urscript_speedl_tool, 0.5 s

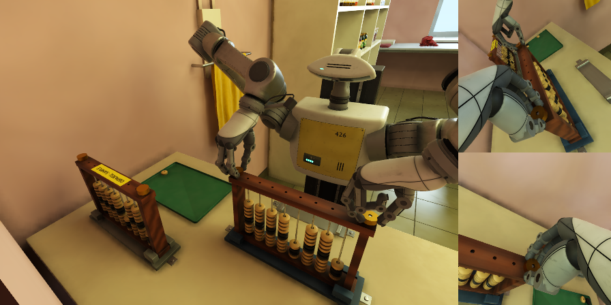R 4 335 501, 0 100 0, -78 0 -63, 17, tips 16 32 134, 28 65 135, 5 67 134, -11 45 61. L 245 335 325, 0 100 1, 85 1 -53, 18, tips 16 -32 134, 26 -67 136, 6 -64 135, -11 -45 62. Base. Camera 577, -3 49 87, 100 6 0

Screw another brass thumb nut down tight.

speedl(in_tool([0.001, 0.001, 0.000, -0.01, 0.00, 0.72]), a=5) # right
rq_move(252) # right
set_thumb([0.000, 0.000, 0.000]) # right
set_index([0.000, 0.000, 0.000]) # right
set_middle([0.000, 0.000, 0.000]) # right
set_ring([0.000, 0.000, 0.000]) # right
speedl(in_tool([-0.001, 0.002, 0.001, 0.00, -0.01, 0.73]), a=5) # left
rq_move(250) # left
set_thumb([0.000, 0.000, 0.000]) # left
set_index([0.000, 0.000, 0.000]) # left
set_middle([0.000, -0.002, 0.002]) # left
set_ring([0.000, -0.001, -0.002]) # left
set_base([0.000, 0.000, 0.000])
